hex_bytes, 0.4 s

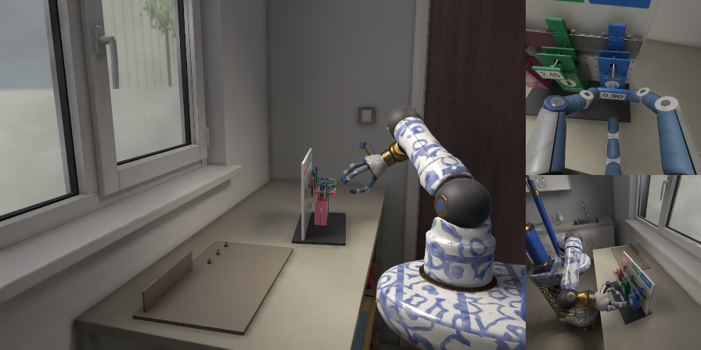R 303 354 1516, -83 54 14, 38 37 85, 49, tips 0 -31 147, 25 16 147, -32 18 146. Base. Camera 1351, 0 21 98, 100 2 0

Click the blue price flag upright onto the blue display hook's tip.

82F7D48A480E8617E4C2D800800800800800800800800800800800800
